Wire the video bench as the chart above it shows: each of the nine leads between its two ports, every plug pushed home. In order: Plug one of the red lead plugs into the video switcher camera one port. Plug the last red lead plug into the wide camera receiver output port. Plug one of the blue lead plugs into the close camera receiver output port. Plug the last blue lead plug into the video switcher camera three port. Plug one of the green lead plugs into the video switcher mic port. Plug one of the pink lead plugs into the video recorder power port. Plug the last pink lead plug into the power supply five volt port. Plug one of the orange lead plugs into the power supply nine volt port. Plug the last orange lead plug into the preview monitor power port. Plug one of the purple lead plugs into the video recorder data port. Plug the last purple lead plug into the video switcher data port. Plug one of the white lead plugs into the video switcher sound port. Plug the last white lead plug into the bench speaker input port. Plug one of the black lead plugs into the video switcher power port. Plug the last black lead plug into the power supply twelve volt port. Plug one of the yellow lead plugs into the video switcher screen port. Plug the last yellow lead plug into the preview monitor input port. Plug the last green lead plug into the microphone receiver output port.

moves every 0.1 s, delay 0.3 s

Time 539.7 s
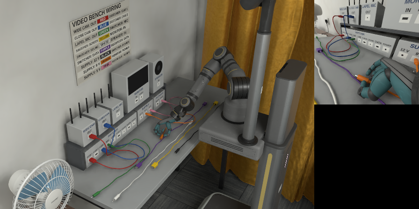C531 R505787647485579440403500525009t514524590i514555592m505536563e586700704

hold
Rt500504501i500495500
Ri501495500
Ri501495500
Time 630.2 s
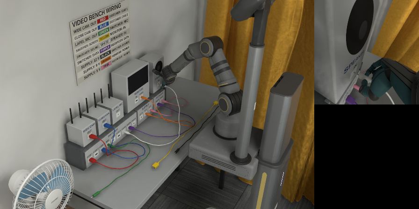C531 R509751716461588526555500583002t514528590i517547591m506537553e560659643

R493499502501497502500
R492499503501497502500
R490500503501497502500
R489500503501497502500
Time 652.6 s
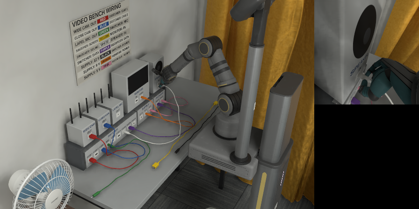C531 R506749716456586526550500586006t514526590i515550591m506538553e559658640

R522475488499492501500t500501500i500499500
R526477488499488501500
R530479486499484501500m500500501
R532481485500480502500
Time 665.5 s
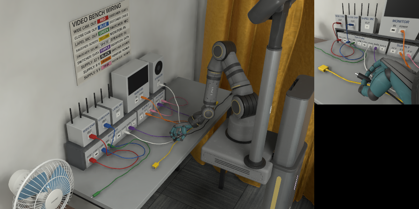C531 R522777625466579449416500555003t515527590i515548591m506538553e575665644

R496498504501501499500
R490496508501502499500t500505498i501496499
R480491515503505497500i501496498
R470487521504507496500t500506498i501495498
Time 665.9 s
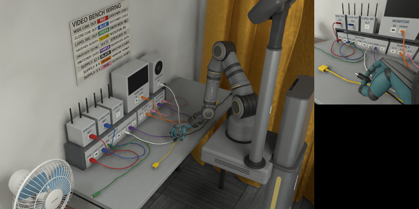C531 R522777625466579449416500555003t515527590i515548591m506538553e575665644

R461483528506509495500i501494498
R455481533507511494500
R452479535507512494500t501507497i501493497
R451478535507512494500t502509496i501492496e482493473
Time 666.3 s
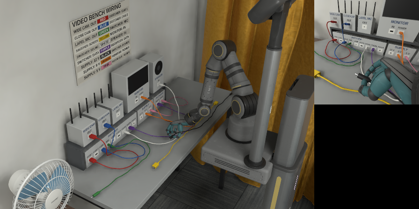C531 R516774630466581453419501559003t515527590i516547591m506538553e574662640

R451479535507512494500t502510495i501491495e477496470
R452479534507513494500t502511494i502490494e472500468
R458482530506514496500t501512494i502489493e471503466
R466486525505516498500t502513494e470506464
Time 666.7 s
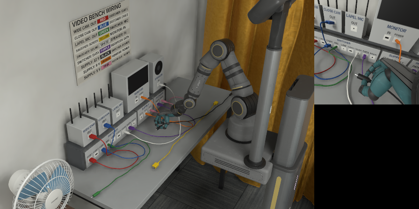C531 R500768642467587464428502569002t514527590i516547592m506538553e570658632

R475491519503518501500i502489493e470508458
R483495514501520503500e470511452
R488498510500521505500e471515447
R491499508500521506500e473519445
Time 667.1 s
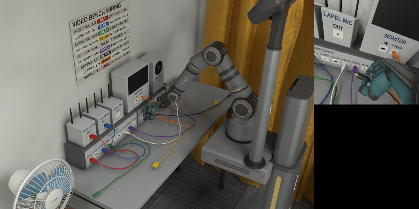C531 R485762653467591475440501580002t515528590i517547592m506538553e561659621

R492499507500522507500e476523446
R492498506500522507500e480525450
R492499506500522507500e484527455
R493499506500522507500e487527461
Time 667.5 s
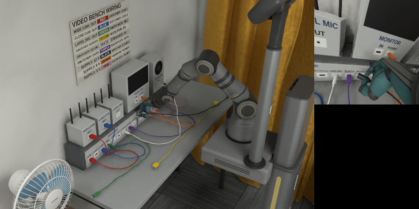C531 R479761657458589483461499592002t515528590i516547592m506538553e551663605

R492500506500522507500
R493500505500522507500
R493501505500521507500
R496503504500521506500
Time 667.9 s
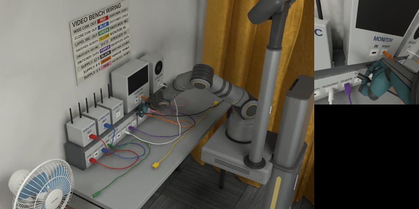C531 R476760659448585495487498599002t515528590i516547592m506538553e545672590

R501509501499522505500t502511495i502490494
R508516498499522504500t502507497i501494497m500500499
R517524495500522502500t501506497i501495497
R522529493500522501500e496520489
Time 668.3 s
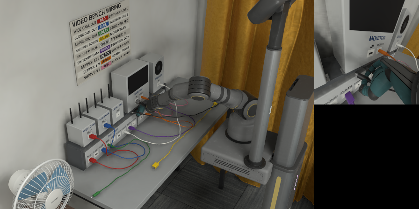C531 R473761661442581509513498599002t515528590i516547592m506538553e542680582

R521532494500519500500e495518495
R514531497500516500500e493517502
R504528502500511500500e490517510
R495524506e489515516
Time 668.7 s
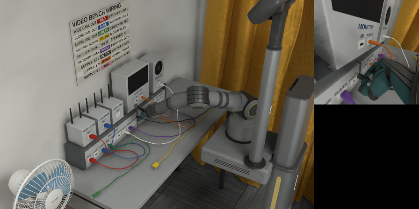C531 R478768659443579524539500592002t515528590i515547592m506538552e540687577

R490518508e490512518
R489512508499501500500e492508517
R491506506e495504513
R494502504500500500500e497502508
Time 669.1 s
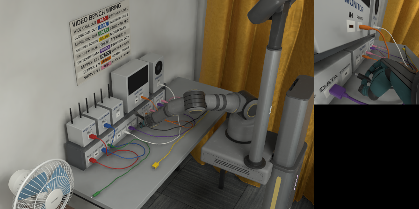C531 R481778660448579533553500585002t515528590i515547592m506538552e537693579

R497501503e499500505
hold
hold
hold
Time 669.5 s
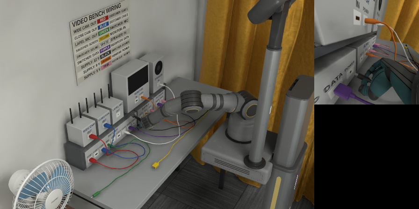C531 R477781662448579533553500584002t515528590i515547592m506538552e535695584

hold
R500498500497502496500
R498496501495503492500e498486525
R496496502494503492500e498486529
R495497504496502495500e498492524
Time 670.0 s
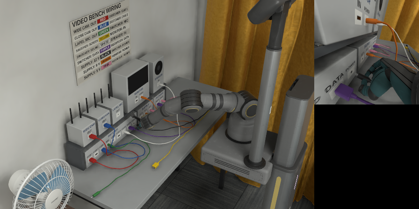C531 R477782662448579533553500585002t515528590i515547592m506538552e535695585

R494498504e499498514
R495499504e499500511
R495499504e499500509
R496499503e499500509
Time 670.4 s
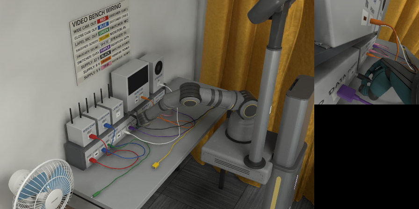C531 R476781662455584530556500583002t515528590i515547592m506538552e534692593

hold
R498500501i501493497
Rt502507497i502492496
Rt502508496i502491495
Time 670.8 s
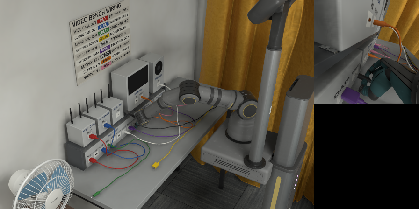C531 R474781663456585530556500583002t515528590i515547592m506538552e534692597

Rt502510496i502490494
Rt501511495i501489493
Rt502514493i502486491m500500501
R498500501t502515492i502485490
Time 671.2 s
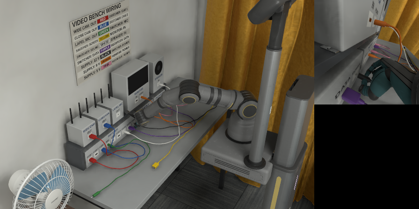C531 R474781663456585530556500583002t515528590i516547592m506538552e534692597

R497499501
R496499502501499501500e500499505
R495499502501499502500
R494500502501499502500
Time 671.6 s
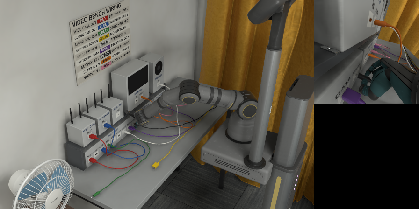C531 R474781663456585530556500583002t514528590i516547592m506538553e534692597

R493499503501499502500
R492499503
R491499503
R492500503500499501500
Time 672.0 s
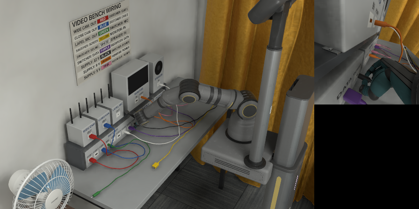C531 R473781664455584530556500583001t514529590i515547592m506538553e534692599

R493500503
hold
hold
R495500501
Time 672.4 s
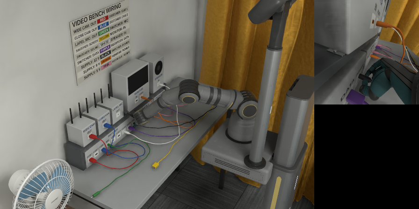C531 R472780665454583531556500583001t513529590i515548592m506538553e533692599

Rt503510496i502489493
R497500500t501503499i501496498
R498500499t500499500i499500500
R500500498t500498500i498500499
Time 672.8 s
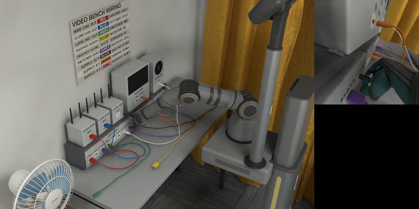C531 R472780665453583531555500583001t513529590i515548592m506538553e533693599

R502500498t500499500
R503498497t500498500i500500499
R504495496t499494501i499503499
R507489495t500491501i499507499m500499504
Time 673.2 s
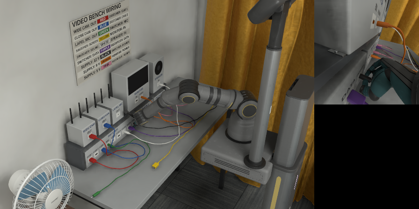C531 R472780665453583531555500583003t513529589i515550592m506538553e534692599

R509483493t501490502m500498506
R513478491500501499500t501491501i499503500m500499506
R518473491500503499500t501499500m500500505
R522470488500507499500t501503500
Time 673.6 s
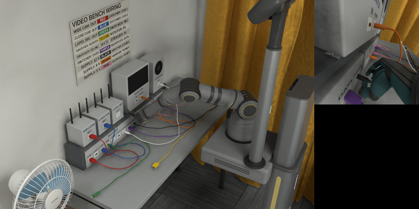C531 R473778663453583530555501584010t513523590i515555591m506537555e534690598

R525469486500511499500t500504500m499500502
R529468484499516499500t500503500
R531468483499520498500m500500501
R533467482499523498500
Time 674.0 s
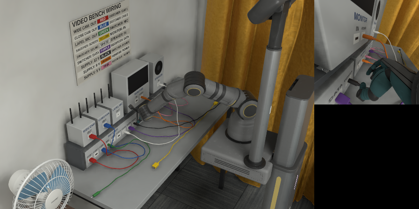C531 R480769659455583533559500581014t514520591i514556591m506536561e538681595

R534467482499524498500
R535469485499524498500
R537472490499523498500
R539478501501523498500
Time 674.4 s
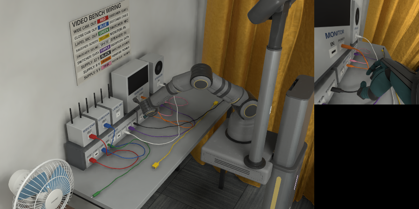C531 R491757653465584541576500565011t514523591i514556591m505536562e545671593

R542485513502524499500
R546493526503524499500e505492518
R548498535503524499500
R550501540504523499500
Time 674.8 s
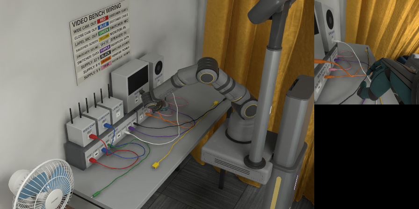C531 R504748651478584549591499542011t514523591i514556591m505536562e550664593

R550503542504522500500
R550503543505522500500
R550503543505523500500e499503527
R550503543505523500500
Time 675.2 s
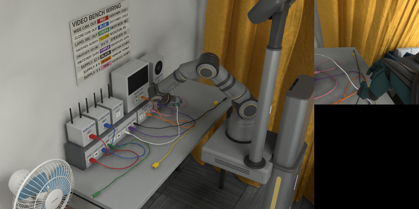C531 R522747663494582557599497514011t514523591i514556591m505536562e552662599

R550503543504523500500
R550503542504522500500e501506534
R550504540504522500500e505507539
R549506536503522501500e507508540
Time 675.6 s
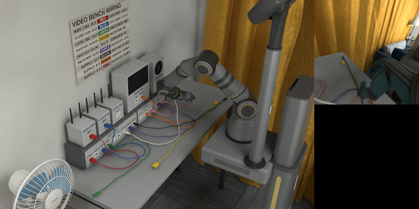C531 R540748678510579561599497486011t514523591i514556591m505536562e551663608

R549508532502522501500e511508541
R549511525500523501500e515508542
R548513520499522502500e519509541
R545514516498521502500e519509536
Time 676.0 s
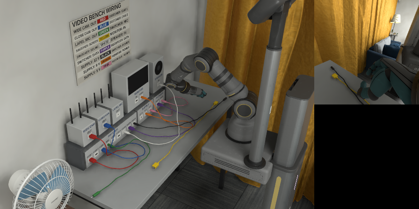C531 R558750691527576559592499460011t514523591i514556591m505536562e552666621

R539512514498518502500e519509531
R529509510498514502500e516507524
R520506506499509501500e512504516
R510503503
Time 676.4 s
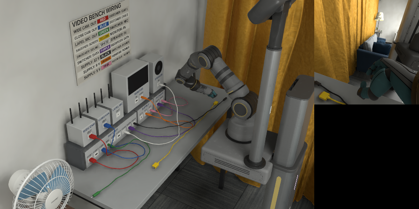C531 R575755698540578549578500437011t514523591i514556591m505536562e558669635

R504501501500502500500
hold
hold
B500499500
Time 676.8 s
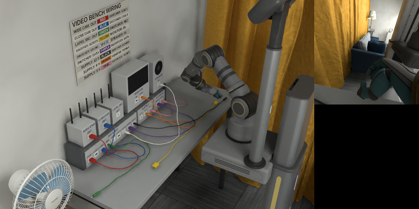C531 R582757700544579544571500429011t514523591i514556591m505536562e563671642

B503491500
B508477500
B511466500
B512464500
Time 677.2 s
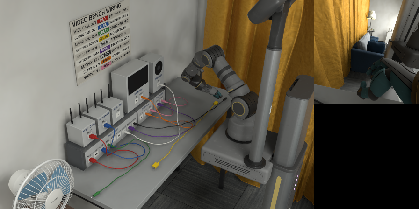C531 R582757700544579543570500429011t514523591i514556591m505536562e563671642

B509474500
B504489500
R499498497
hold
